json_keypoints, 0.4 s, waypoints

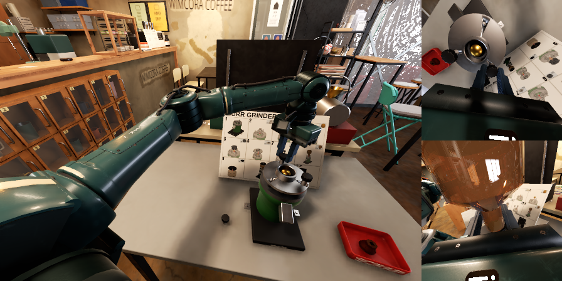R 478 -301 312, 17 98 1, 98 -17 0, 42. L 532 13 221, 0 0 -100, 54 84 0, 24. Base. Head 29 35. Camera 107 42 525, 72 39 -57, 48 -88 0
{"right": {"points": [457.0, -418.8, 311.6, 447.6, -295.3, 312.3, 508.4, -306.1, 312.5]}, "left": {"points": [532.2, 13.1, 340.5, 544.1, 31.4, 220.5, 520.3, -5.5, 220.5]}, "base": [0.0, 0.0, 0.000], "head": [0.501, 0.606]}

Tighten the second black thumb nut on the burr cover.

{"right": {"points": [456.4, -418.8, 312.4, 452.4, -296.1, 313.5, 503.3, -305.4, 313.9]}, "left": {"points": [532.1, 13.1, 338.5, 536.9, 42.0, 218.5, 527.5, -16.1, 218.5]}, "base": [0.4, -0.1, 0.001], "head": [0.487, 0.592]}
